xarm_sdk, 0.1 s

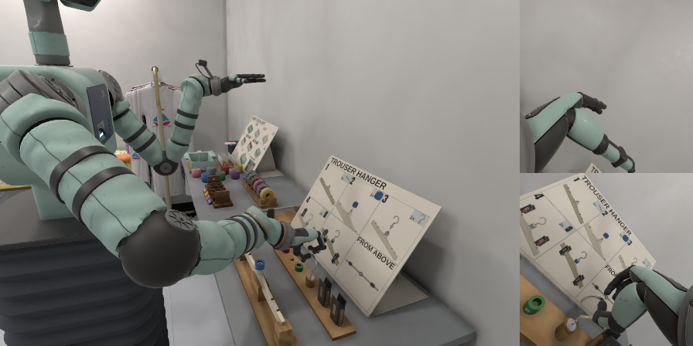R 542 -225 102, 43 1 -90, 90 2 43, 6, tips 15 26 90, 15 52 92, 5 37 62. L 490 177 508, 64 -77 5, -76 -64 -10, 81, tips 13 10 103, 18 -89 104, 3 -89 105. Base. Camera 233 -756 539, 27 90 -34, 96 -28 2
right.set_servo_cartesian([542.0, -225.5, 102.2, 154.7, 0.0, 91.6])
right.set_gripper_position(62)
right.move_thumb(14.6, 26.0, 90.4)
right.move_index(15.1, 52.3, 91.8)
right.move_middle(5.3, 36.6, 61.9)
left.set_servo_cartesian([489.9, 176.9, 508.3, -63.3, -83.5, -167.1])
left.set_gripper_position(850)
left.move_thumb(12.7, 10.3, 103.3)
left.move_index(17.8, -89.0, 104.3)
left.move_middle(3.4, -89.5, 105.3)
base.move(0.0, 0.0, 0.0)

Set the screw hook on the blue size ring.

right.set_servo_cartesian([542.3, -225.4, 97.5, 154.7, 0.0, 91.6])
right.set_gripper_position(63)
right.move_thumb(14.7, 25.5, 90.8)
right.move_index(15.2, 52.9, 92.1)
right.move_middle(5.2, 36.7, 62.3)
left.set_servo_cartesian([489.8, 176.9, 508.4, -63.3, -83.4, -167.1])
base.move(0.1, 0.2, 0.0)
